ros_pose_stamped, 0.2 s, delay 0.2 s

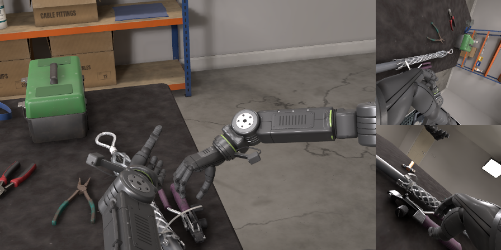R 671 -174 49, 15 33 -93, 57 74 36, 29, tips 12 19 105, 17 60 106, 3 60 105, -10 61 102, -23 62 91. L 620 17 277, 16 -91 38, -46 27 84, 81, tips 12 10 103, 18 -89 104, 4 -89 105, -10 -90 102, -23 -88 86. Camera -4 800 802, 51 -74 -44, -83 -56 -4
right_pose: {position: {x: 0.6714, y: -0.1745, z: 0.0486}, orientation: {x: 0.310, y: 0.932, z: 0.185, w: 0.021}}
right_gripper: {position: 0.0291}
right_thumb: {thumb_x: 0.0124, thumb_y: 0.0186, thumb_z: 0.1046}
right_index: {index_x: 0.0173, index_y: 0.0604, index_z: 0.1056}
right_middle: {middle_x: 0.0034, middle_y: 0.0602, middle_z: 0.1050}
right_ring: {ring_x: -0.0103, ring_y: 0.0606, ring_z: 0.1021}
right_little: {little_x: -0.0228, little_y: 0.0622, little_z: 0.0915}
left_pose: {position: {x: 0.6201, y: 0.0170, z: 0.2765}, orientation: {x: 0.553, y: -0.067, z: 0.245, w: 0.794}}
left_gripper: {position: 0.0806}
left_thumb: {thumb_x: 0.0124, thumb_y: 0.0105, thumb_z: 0.1030}
left_index: {index_x: 0.0181, index_y: -0.0892, index_z: 0.1042}
left_middle: {middle_x: 0.0036, middle_y: -0.0895, middle_z: 0.1048}
left_ring: {ring_x: -0.0104, ring_y: -0.0898, ring_z: 0.1018}
left_little: {little_x: -0.0233, little_y: -0.0879, little_z: 0.0857}

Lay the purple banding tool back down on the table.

right_pose: {position: {x: 0.6438, y: -0.2037, z: 0.1283}, orientation: {x: 0.309, y: 0.931, z: 0.192, w: 0.020}}
right_gripper: {position: 0.0761}
right_thumb: {thumb_x: 0.0124, thumb_y: -0.0073, thumb_z: 0.1042}
right_index: {index_x: 0.0174, index_y: 0.0863, index_z: 0.1052}
right_middle: {middle_x: 0.0034, middle_y: 0.0861, middle_z: 0.1055}
right_ring: {ring_x: -0.0104, ring_y: 0.0847, ring_z: 0.1023}
right_little: {little_x: -0.0229, little_y: 0.0839, little_z: 0.0881}
left_pose: {position: {x: 0.6200, y: 0.0172, z: 0.2766}, orientation: {x: 0.553, y: -0.067, z: 0.245, w: 0.794}}
left_thumb: {thumb_x: 0.0125, thumb_y: 0.0105, thumb_z: 0.1030}
left_index: {index_x: 0.0181, index_y: -0.0894, index_z: 0.1045}
left_middle: {middle_x: 0.0037, middle_y: -0.0897, middle_z: 0.1048}
left_ring: {ring_x: -0.0103, ring_y: -0.0892, ring_z: 0.1023}
left_little: {little_x: -0.0232, little_y: -0.0880, little_z: 0.0858}
